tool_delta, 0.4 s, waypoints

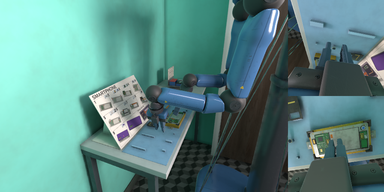R 172 466 896, -29 94 15, 45 -1 89, 8. L 60 465 735, 14 95 28, -90 0 44, 25. Base. Camera 1309, -2 36 93, 100 5 0

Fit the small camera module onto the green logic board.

R490470509501498501492 L500500500 B499500500
